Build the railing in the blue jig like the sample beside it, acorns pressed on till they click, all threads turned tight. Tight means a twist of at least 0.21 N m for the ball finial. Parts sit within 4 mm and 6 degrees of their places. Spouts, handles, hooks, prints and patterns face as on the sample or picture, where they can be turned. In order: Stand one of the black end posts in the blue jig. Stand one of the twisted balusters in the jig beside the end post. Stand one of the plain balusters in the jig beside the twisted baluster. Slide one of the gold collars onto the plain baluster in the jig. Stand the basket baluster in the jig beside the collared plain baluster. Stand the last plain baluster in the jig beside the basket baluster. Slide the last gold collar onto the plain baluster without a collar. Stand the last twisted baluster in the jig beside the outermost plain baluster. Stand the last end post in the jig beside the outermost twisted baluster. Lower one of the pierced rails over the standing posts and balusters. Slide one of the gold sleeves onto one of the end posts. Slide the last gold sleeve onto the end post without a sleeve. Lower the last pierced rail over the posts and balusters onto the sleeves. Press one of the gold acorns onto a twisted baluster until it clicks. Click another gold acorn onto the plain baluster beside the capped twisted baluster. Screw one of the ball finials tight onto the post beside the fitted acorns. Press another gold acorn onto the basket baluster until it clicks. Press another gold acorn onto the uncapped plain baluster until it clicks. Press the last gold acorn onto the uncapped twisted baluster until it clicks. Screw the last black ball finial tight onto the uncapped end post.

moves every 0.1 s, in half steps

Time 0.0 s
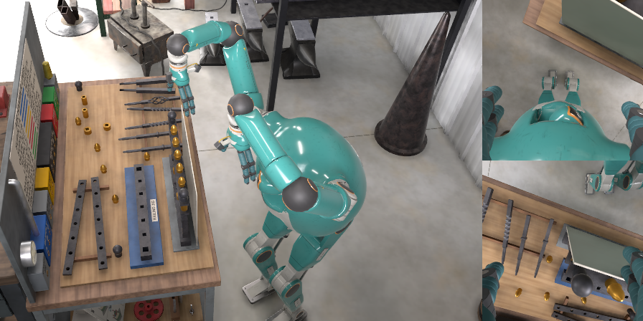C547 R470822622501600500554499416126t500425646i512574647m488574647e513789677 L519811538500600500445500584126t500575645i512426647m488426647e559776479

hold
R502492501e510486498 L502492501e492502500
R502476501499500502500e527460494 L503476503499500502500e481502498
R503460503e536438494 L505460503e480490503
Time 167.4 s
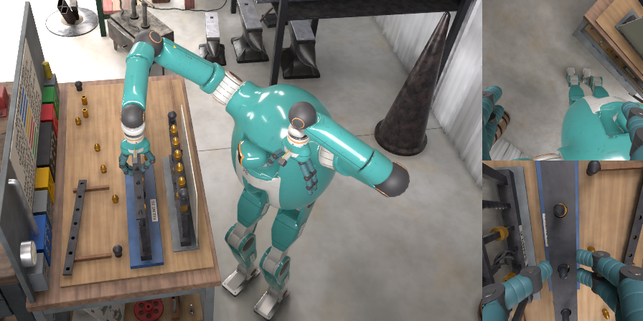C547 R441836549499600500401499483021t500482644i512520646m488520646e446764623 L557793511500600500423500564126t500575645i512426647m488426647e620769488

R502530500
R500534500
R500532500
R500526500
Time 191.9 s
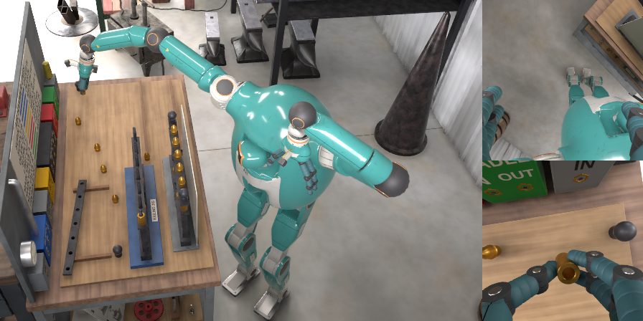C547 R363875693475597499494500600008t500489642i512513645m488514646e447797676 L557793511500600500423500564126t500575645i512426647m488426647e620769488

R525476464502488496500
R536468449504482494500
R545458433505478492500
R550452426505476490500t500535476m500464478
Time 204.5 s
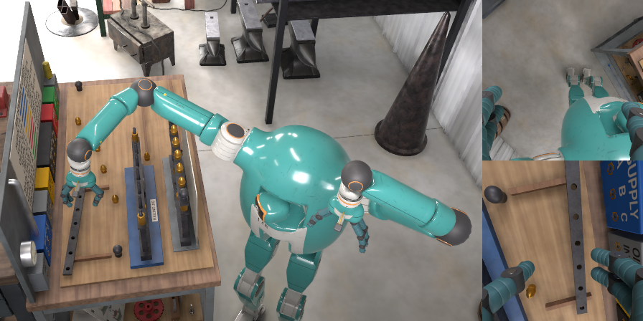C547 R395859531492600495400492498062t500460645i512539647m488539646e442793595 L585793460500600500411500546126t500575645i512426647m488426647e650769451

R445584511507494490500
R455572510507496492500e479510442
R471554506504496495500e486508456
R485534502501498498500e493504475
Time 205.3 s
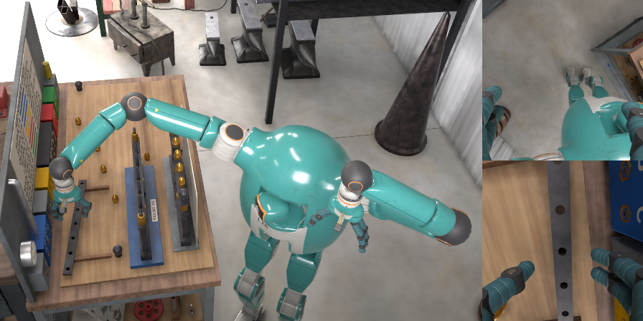C547 R384878533499600499400499494062t500460645i512539647m488539646e437795581 L585793460500600500411500546126t500575645i512426647m488426647e650769451

hold
hold
R501524498501500498500t500508500i500492499m500492500
R501548498501500496500t500512500i500488499m500488500
R500554500t500512500i500488500m500488500
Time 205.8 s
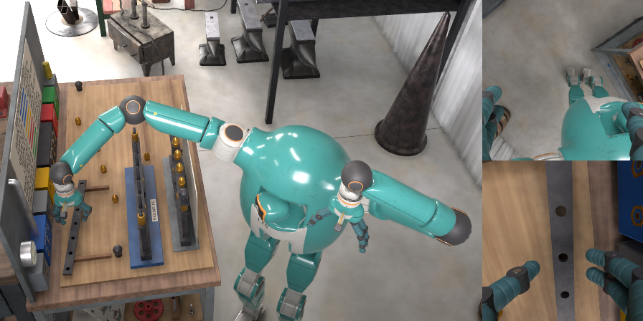C547 R385884532501600499400501494046t500468645i512531646m488532647e436797579 L585793460500600500411500546126t500575645i512426647m488426647e650769451

R500546500t500511500i500488500m500488500
R500532500t500511500i500489500m500488500
R500518500t500504499i500497499m500496499
Rt500519493i500486495m500485495
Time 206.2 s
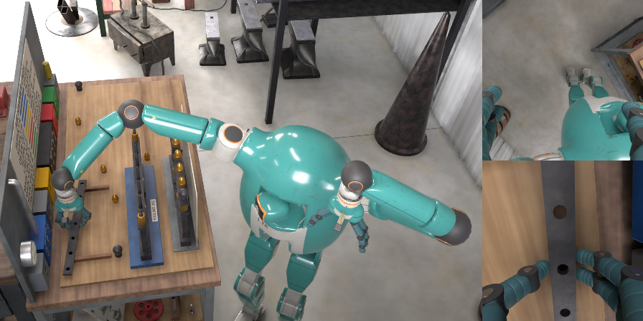C547 R384890532501600499400501494026t500478645i512522646m488521646e435799576 L585793460500600500411500546126t500575645i512426647m488426647e650769451

Rt500533483i500474489m500474489
Rt500541473i500466483m500466483
hold
Rt500540473i500466483m500466483
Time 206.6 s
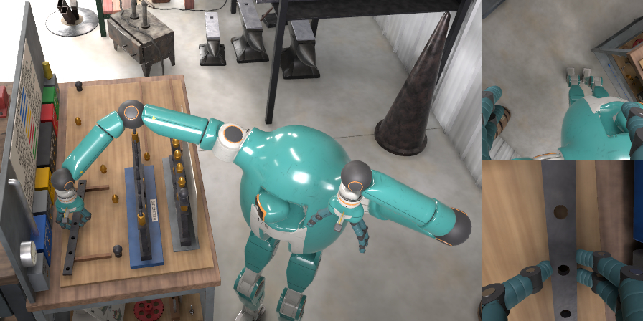C547 R384890532501600499400501494021t500482643i512520645m488520645e435799576 L585793460500600500411500546126t500575645i512426647m488426647e650769451

Rt500539474
hold
R500496500
R500488500
R500476500
R501456498
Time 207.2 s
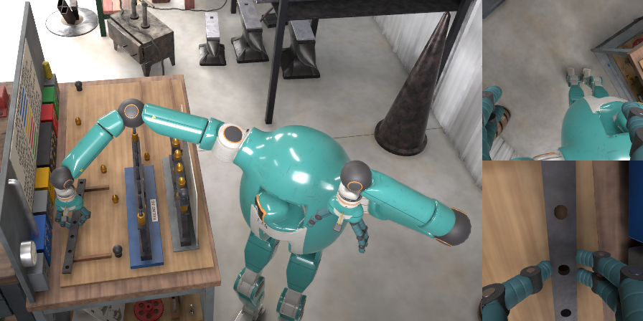C547 R384887532501600499400501494021t500482643i512520645m488520646e435799577 L584793460500600500411500546126t500575645i512426647m488426647e650769451

R501440498
R501438498
R502448501
R502472501
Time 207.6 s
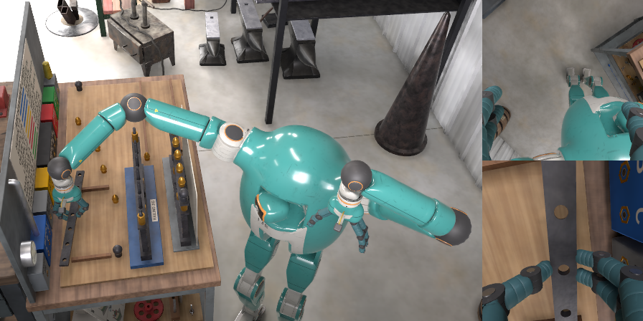C547 R384876532501600499400501494021t500482643i512520645m488520646e437796581 L584793460500600500411500546126t500575645i512426647m488426647e650769451

R500488500
hold
hold
R503494511496500501500
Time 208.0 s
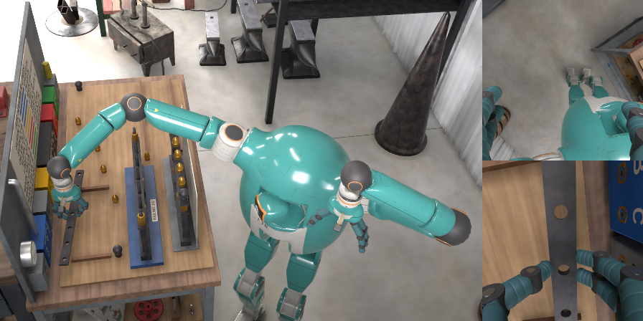C547 R384876532501600499400501494021t500482643i512520645m488520646e437796581 L584793460500600500411500546126t500575645i512426647m488426647e650769451

R505492526491500502500
R508486552484498504500
R512482572476496503500
R518476589470494504500
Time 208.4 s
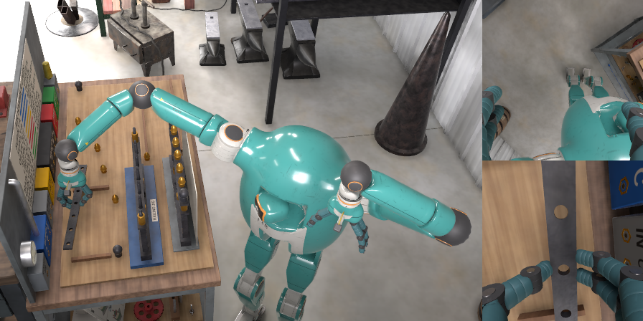C547 R386873544499599485400497492021t500482643i512520645m488520646e442795595 L584793460500600500411500546126t500575645i512426647m488426647e650769451

R526470595467494505500e565510621
R536462590472496502500
R545456574477498500500
R553446547487498500500
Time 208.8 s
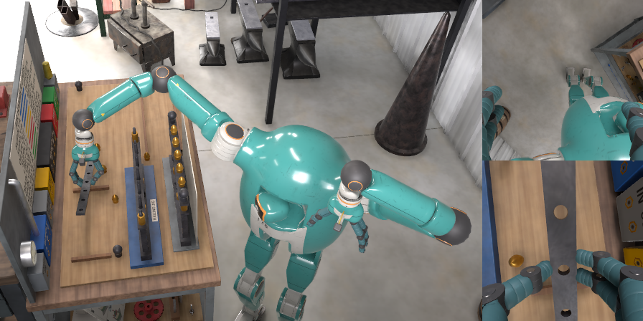C547 R394865562497594465401494490021t500482643i512520645m488520646e457797619 L584793460500600500411500546126t500575645i512426647m488426647e650769451

R559436519498496499500
R564424489511496499500
R567418471519498499500e515484506
R567418463521498500500
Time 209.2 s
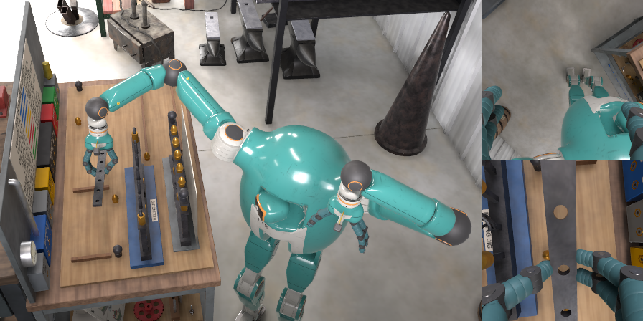C547 R408849559498596473401494487021t500482643i512520645m488520646e465795626 L584793460500600500411500546126t500575645i512426647m488426647e650769451

R565418463521498500500
R567418463521498500500
R567420463521498500500
R567422463521496500500
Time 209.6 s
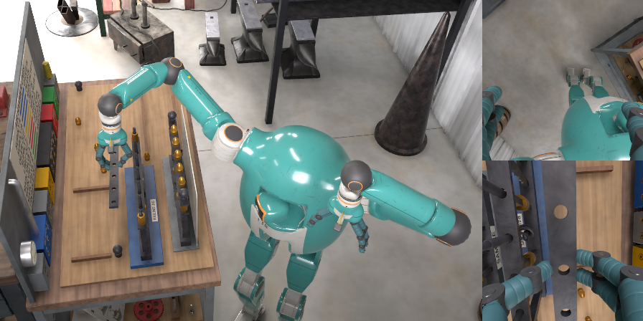C547 R423833553497599489401495484021t500482643i512520645m488520646e463791623 L584793460500600500411500546126t500575645i512426647m488426647e650769451

R563430464519496499500e463494462
R550450471515498500500
R537468480511498499500
R522488488507500498500
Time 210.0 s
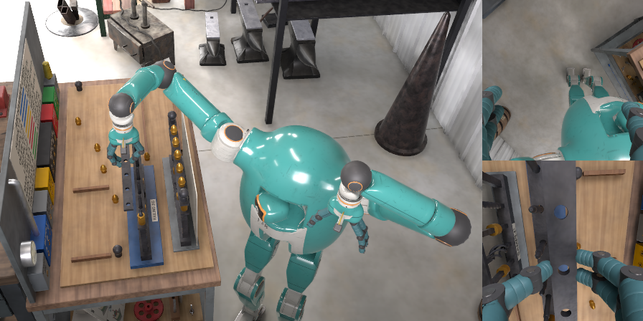C547 R433824548497600499402497482021t500482643i512520645m488520646e457789616 L584793460500600500411500546126t500575645i512426647m488426647e650769451

R510500495
R502502499
hold
hold
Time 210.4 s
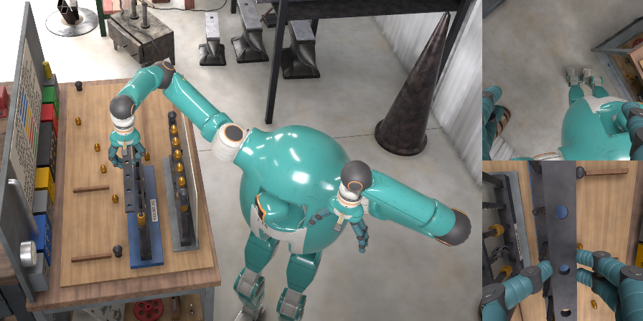C547 R433825547497600500402497482021t500482643i512520645m488520646e456789615 L584793460500600500411500546126t500575645i512426647m488426647e650769451

hold
R514500502
R528504504
R534506504499500502500
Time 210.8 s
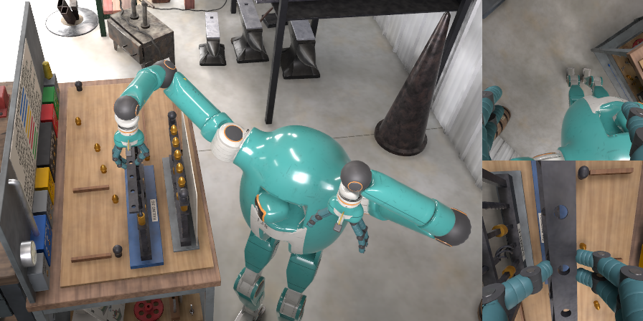C547 R437826548497600500402497482021t500482643i512520645m488520646e457789616 L584793460500600500411500546126t500575645i512426647m488426647e650769451

R532506503
R520506504
R506506502t500538475i500465482m500465481
R500508500
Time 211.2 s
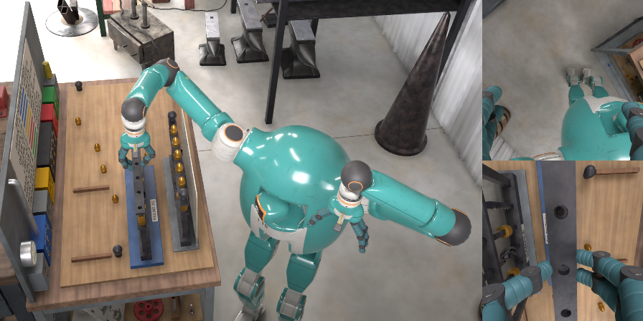C547 R441828548497600500402497482021t500482643i512520645m488520646e459790619 L584793460500600500411500546126t500575645i512426647m488426647e650769451

R500510500
R502512501
R502512501
R500512500
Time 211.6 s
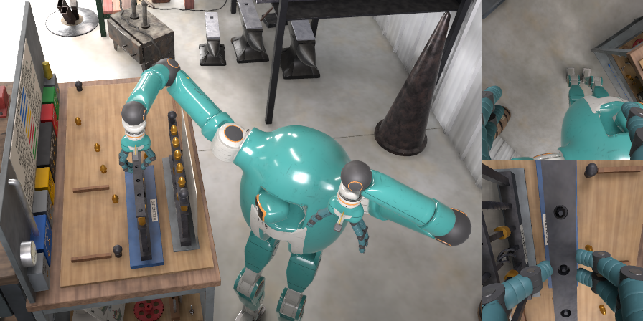C547 R441832548497600500402497482021t500482643i512520645m488520646e460790619 L584793460500600500411500546126t500575645i512426647m488426647e650769451

R500514500
R500512500
R500508500
hold
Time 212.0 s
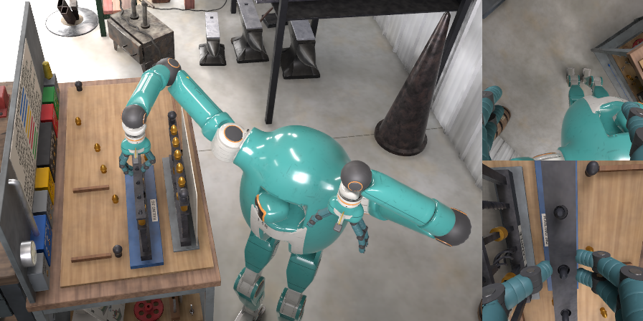C547 R441835548497600500402497482021t500482643i512520645m488520646e460789620 L584793460500600500411500546126t500575645i512426647m488426647e650769451

R502498501
hold
hold
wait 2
R500500500t500521490i500481493m500481493
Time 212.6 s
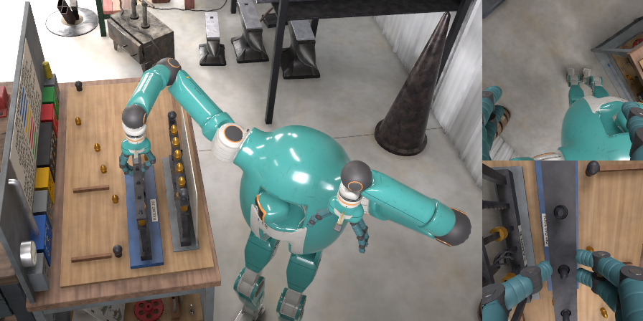C547 R441835549497600500402497482021t500482643i512520645m488520646e461789620 L584793460500600500411500546126t500575645i512426647m488426647e650769451

Rt500501500i500499500m500499500
Rt500499500i500501500m500501500
Rt500498500i500502500m500502500
hold
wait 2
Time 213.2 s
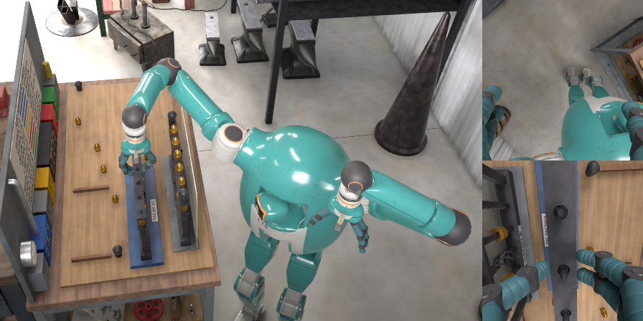C547 R441835549497600500402497482027t500478644i512523646m488523646e461789620 L585793460500600500411500546126t500575645i512426647m488426647e650769451

R500498500
hold
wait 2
R501492498t500491500i500508500m500508500
R500482500t500484501i500512500m500512500
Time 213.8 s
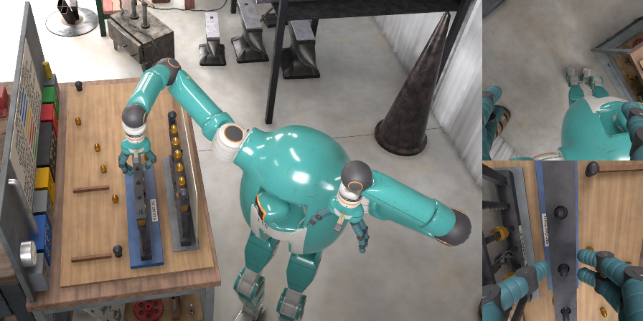C547 R441834548497600500402497482030t500477644i512524646m488524646e460789620 L585793460500600500411500546126t500575645i512426647m488426647e650769451

R500468500m500511500
R498456501t500492501m500507500e488504490
R482450505499500498500i500503501
R461454512497500495500
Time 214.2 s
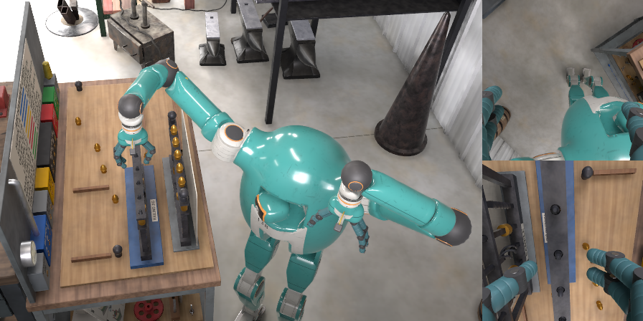C547 R438824549498600499402498482054t500463645i512535646m488535646e458790618 L585793460500600500411500546126t500575645i512426647m488426647e650769451

R436464519497502495500
R416474523495504494500e495488488
R416494525496506493500
R424514526497510495500
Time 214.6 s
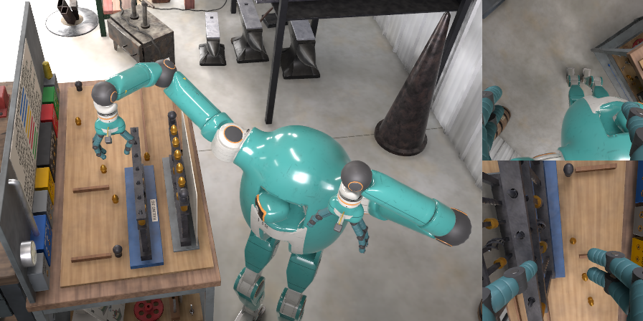C547 R421820554504600496401503486055t500463645i512535647m488535646e457788616 L585793460500600500411500546126t500575645i512426647m488426647e650769451

R448546522501518498500
R470574518502526501500
R487594517503532503500
R496604515503534503500
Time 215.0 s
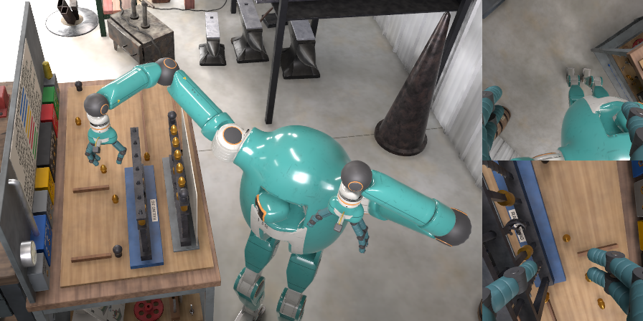C547 R415837558503600497400503507055t500463645i512535647m488535646e459787617 L585793460500600500411500546126t500575645i512426647m488426647e650769451

R498606514503534503500e513502514
R498606514503532503500e506504508
R498608514503532503500e499500502
R498606514501532502500e493500494
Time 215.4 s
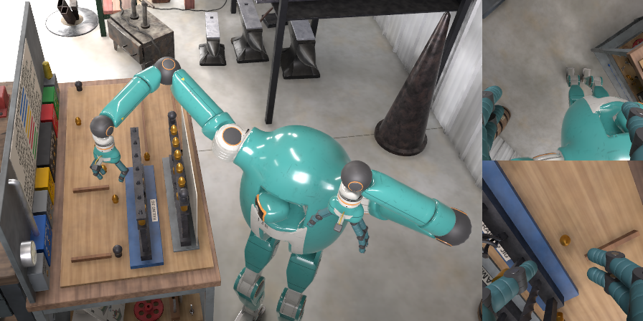C547 R414861561501600499405501532055t500463645i512535647m488535646e460788619 L585793460500600500411500546126t500575645i512426647m488426647e650769451

R497592512501528502500
R499580510501522502500
R498556506501514502500
R499530502
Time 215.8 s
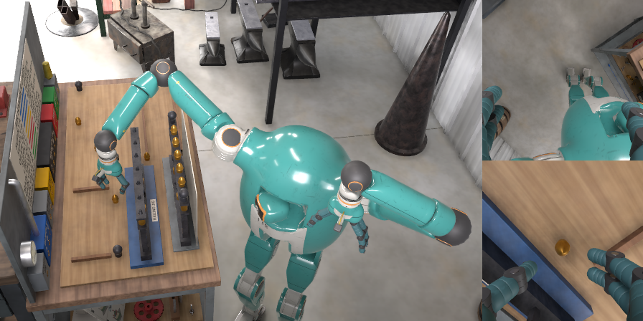C547 R414876562500600500411500545055t500463645i512535647m488535646e458788616 L585793460500600500411500546126t500575645i512426647m488426647e650769451

R500512500
R500504500500500500500
R500500500
hold
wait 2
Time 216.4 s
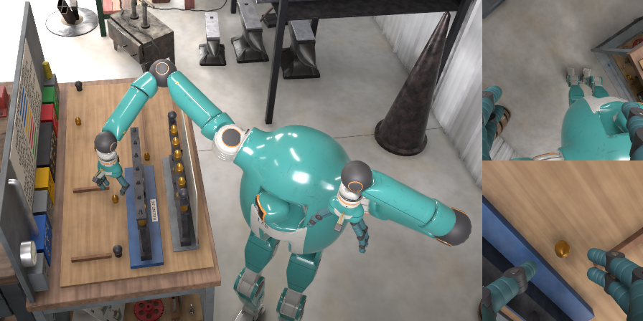C547 R414877563500600500411500545055t500463645i512535647m488535646e457788615 L585793460500600500411500546126t500575645i512426647m488426647e650769451

R500524500t500508500i500491499m500492500
R501548498t500512500i500488499m500488500
R500552500t500512500i500488499m500488500
R500544500t500511500i500488500m500488500
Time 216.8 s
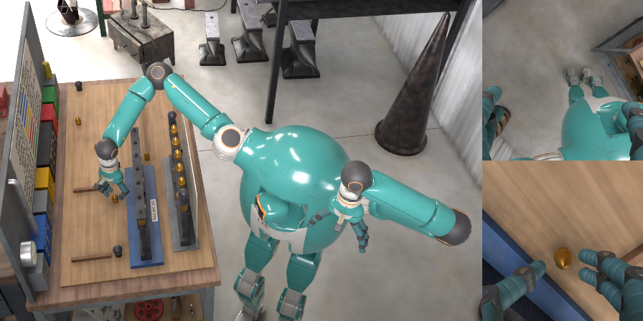C547 R414886562500600500411500545032t500475645i512524646m488524646e454789613 L584793460500600500411500546126t500575645i512426647m488426647e650769451

R500532500t500511500i500489500m500489500
R500518500t500511500i500489500m500489500
Rt500504499i500497499m500497499
R500502500t500518492i500487495m500486495
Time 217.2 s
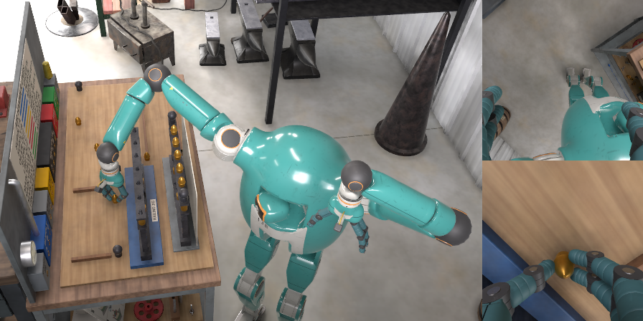C547 R414890562500600500411500545014t500484645i512515646m488515646e453789611 L585793460500600500411500546126t500575645i512426647m488426647e650769451

Rt500532480i500475487m500474486
R500500500t500539471i500468482m500467481
Rt500537472m500467481
Rt500533478i500472485m500470484
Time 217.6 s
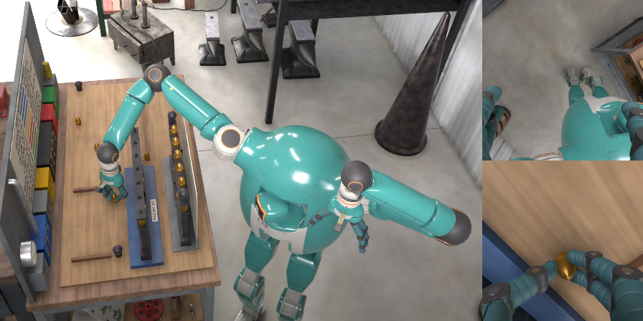C547 R414890562500600500411500545008t500488642i512512645m488514645e453789611 L585793460500600500411500546126t500575645i512426647m488426647e650769451

Rt500528484i500476488m500473487
R500498500t500526486i500478490m500475488
R500490500
R500478500
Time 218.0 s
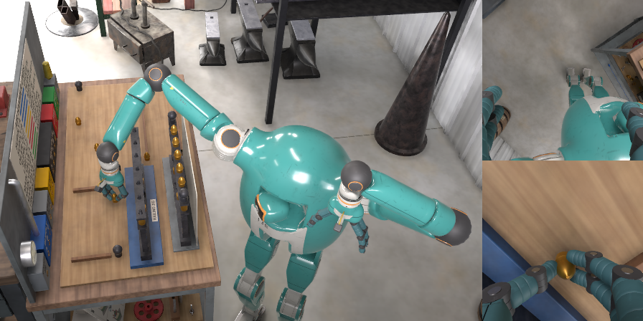C547 R414888562500600500411500545009t500487643i512512645m488514646e453789611 L585793460500600500411500546126t500575645i512426647m488426647e650769451

R500460500e515500519
R500448500
R500448500t500530481i500474486m500472485
R500454500t500534477i500471484m500469482
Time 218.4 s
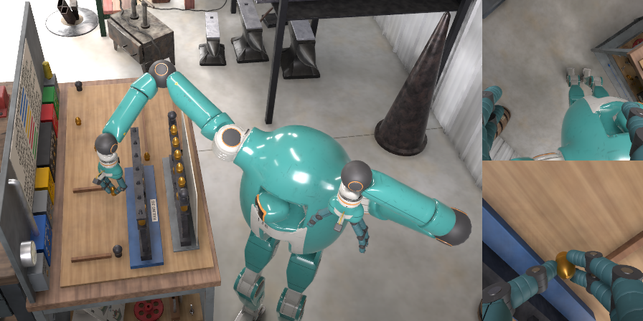C547 R414878563500600500411500545008t500487643i512512645m488514646e456788615 L585793460500600500411500546126t500575645i512426647m488426647e650769451

R501472498t500537473i500468481m500466479
Rm500466480
Rt500536474
R500500500
R500498500
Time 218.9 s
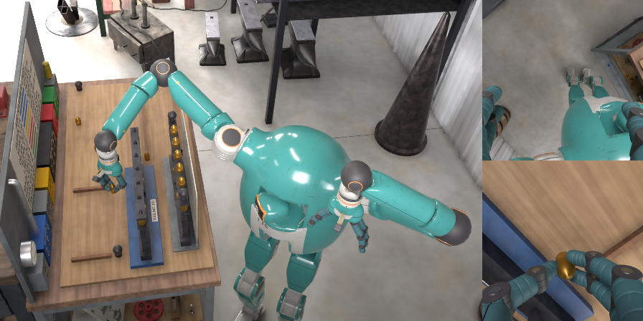C547 R414876562500600500411500545008t500488643i512512645m488514646e457788616 L585793460500600500411500546126t500575645i512426647m488426647e650769451

R501488496500496500500
R500476492500492500500
R503454482499484502500
R503432474499476502500
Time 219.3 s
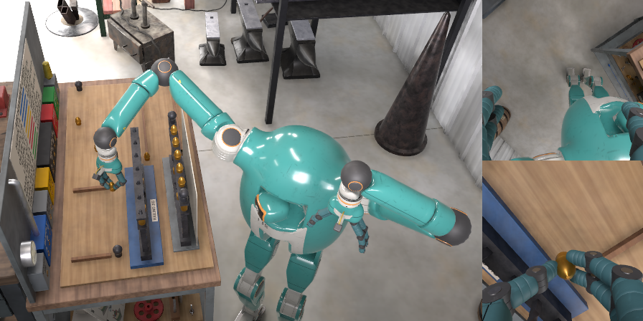C547 R415868559499600500407499536008t500488643i512512645m488514646e458787616 L584793460500600500411500546126t500575645i512426647m488426647e650769451

R506414466499470502500
R505406462499466502500e494506498
R505402462501464502500e490508493
R505400462501464502500e485506487
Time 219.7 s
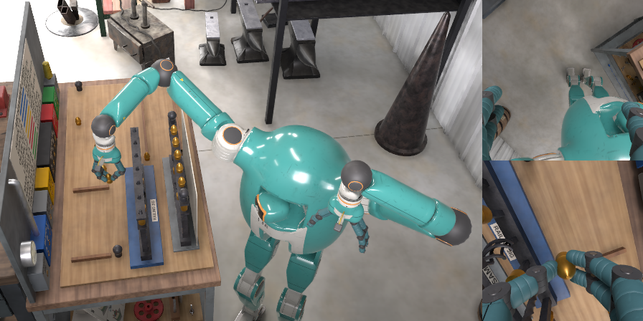C547 R416850553497600499401497515008t500488643i512512645m488514646e458788616 L585793460500600500411500546126t500575645i512426647m488426647e650769451

R505402462499464502500
R505400460499464502500
R507404460499464502500
R512408460499464504500
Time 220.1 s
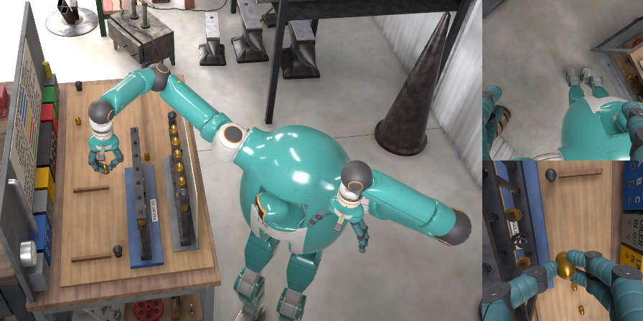C547 R417828544495600498401495487008t500488643i512512645m488514646e453788610 L585793460500600500411500546126t500575645i512426647m488426647e650769451

R523424457496464505500
R537446452494464505500t500536475m500465479
R555470447494466505500
R568490445496466505500
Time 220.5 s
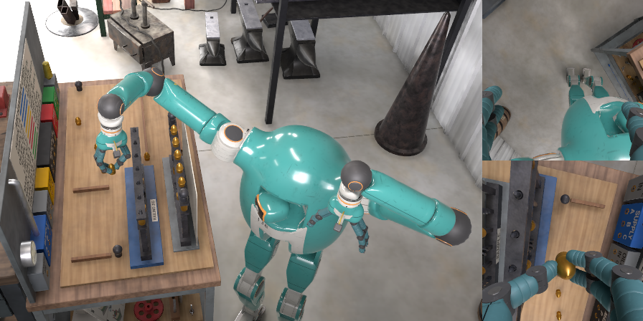C547 R427816533492599492410489458008t500488643i512512645m488513645e448788604 L585793460500600500411500546126t500575645i512426647m488426647e650769451

R576502447499466504500
R576506453504468501500
R564510465504474499500
R545514475504480499500
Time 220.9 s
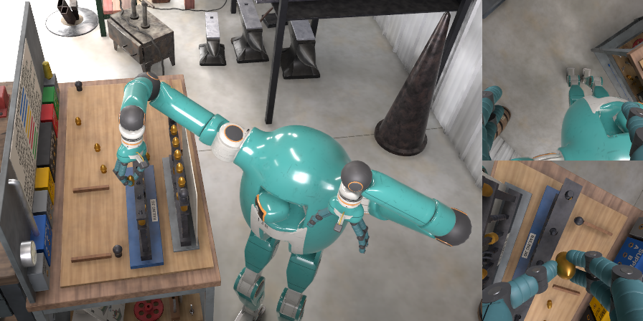C547 R442817524492599493422489439008t500488643i512512645m488513645e445788598 L585793460500600500411500546126t500575645i512426647m488426647e650769451

R527514487502488501500
R510512495
R502508499
R500504500501500498500
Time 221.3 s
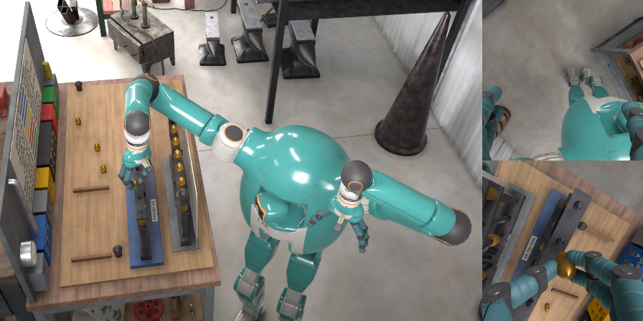C547 R444820523492599493424489436008t500488643i512512645m488513645e444788596 L585793460500600500411500546126t500575645i512426647m488426647e650769451

R500500500
hold
hold
R504506495
R509514492
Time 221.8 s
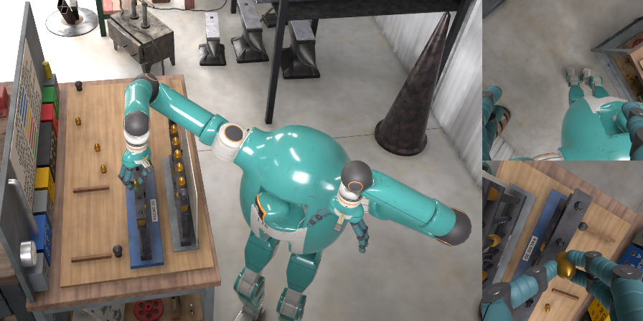C547 R444820522493599493424490436008t500488643i512512645m488513645e444788596 L585793460500600500411500546126t500575645i512426647m488426647e650769451

R511518491501500498500
R511516491
R506514493501500498500
R501512498
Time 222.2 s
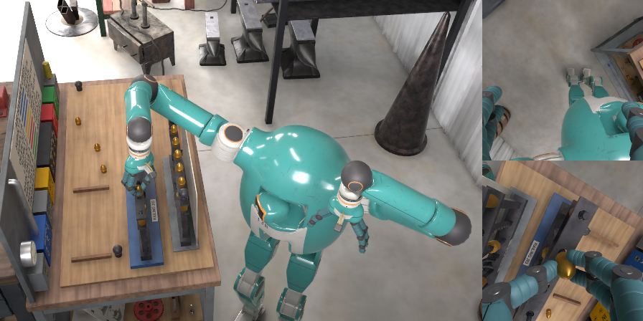C547 R446824520494600494424491436008t500488643i512512645m488513645e444788595 L585793460500600500411500546126t500575645i512426647m488426647e650769451

R500512500
R500514500t500535476m500465478
R500518500
R500518500
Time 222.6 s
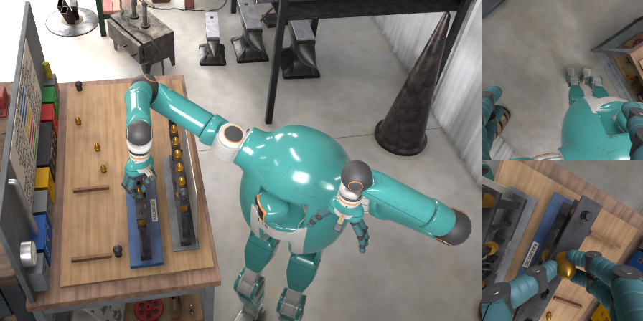C547 R446827520494600494423491436008t500488643i512512645m488513645e444789596 L585793460500600500411500546126t500575645i512426647m488426647e650769451

R500510500
hold
hold
R500512500
R500520500
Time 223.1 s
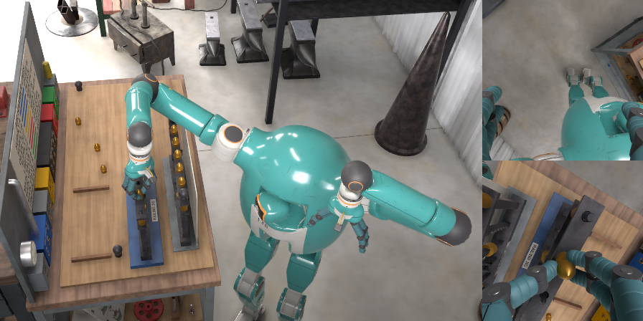C547 R446828520494600493424491436008t500488643i512512645m488513645e444789596 L585793460500600500411500546126t500575645i512426647m488426647e650769451

R499526502
R498530501t500537473i500469482m500467482
hold
R498526501
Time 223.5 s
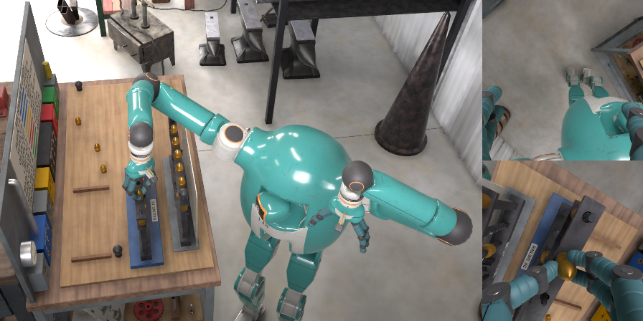C547 R447829520493599492424490436007t500489642i512512645m488514645e444788597 L585793460500600500411500546126t500575645i512426647m488426647e650769451

R498514501
R498500501
R498494499
R500490500
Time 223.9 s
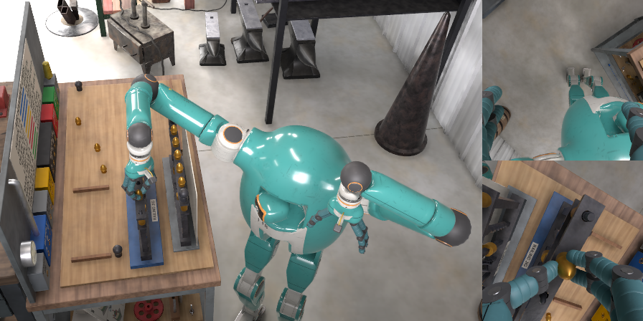C547 R446829520494600494424491436008t500488642i512512645m488514646e444789596 L584793460500600500411500546126t500575645i512426647m488426647e650769451

R502490501
R502492501
hold
hold
R502496501t500529481i500475487m500474486
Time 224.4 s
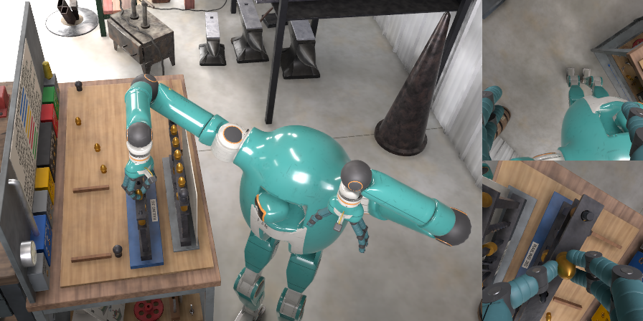C547 R446828520494600494424491436008t500488643i512512645m488514646e444789596 L584793460500600500411500546126t500575645i512426647m488426647e650769451

R502500501t500511495i500491496m500490496
Rt500499500i500501500m500501500
R500500500t500498500i500502500m500502500
Rt500498500i500503500m500503500
